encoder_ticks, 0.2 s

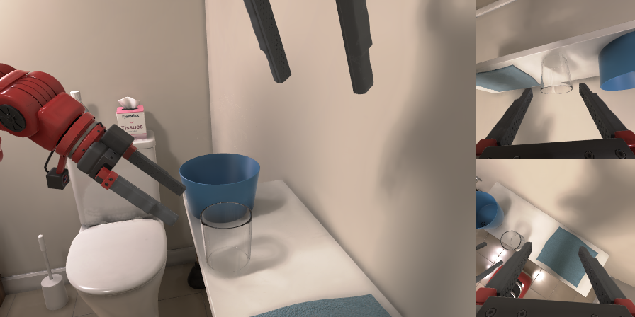R joints 56 27 -35 14 -3 -40 161, 709 -189 324, 39 20 -90, 48 -88 1, 80. L joints -27 0 7 36 0 -33 20, 574 -10 118, 74 -17 -65, 23 97 0, 80. Torso joints 827. Camera 552 -513 379, 22 90 -37, 97 -25 -2
2681,2351,1652,2213,2010,1596,3875,80,1740,2053,2131,2462,2043,1671,2272,80,827

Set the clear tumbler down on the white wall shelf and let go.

done
